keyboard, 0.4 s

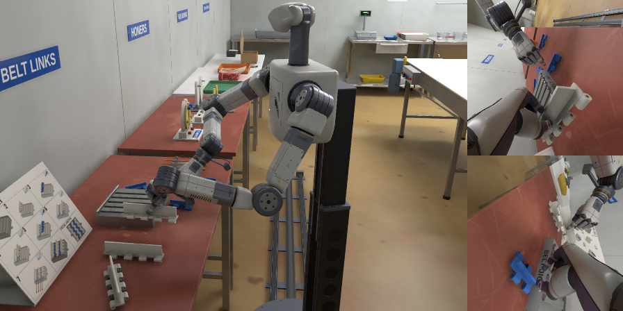R -208 780 1629, -53 83 15, -27 0 -96, 9, tips 15 29 125, 15 64 125, 6 44 75, -10 40 66, -22 39 59. L -290 741 1412, -57 81 11, -17 2 -99, 0, tips 15 -38 124, 16 -54 126, 6 -44 68, -10 -40 60, -21 -40 55. Base. Camera 848, 0 36 93, 100 0 0

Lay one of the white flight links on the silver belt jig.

L> a64 r6 w63 i1 q2 l1 middle 0 0 -2 ring 0 -1 -1 little 0 0 -1
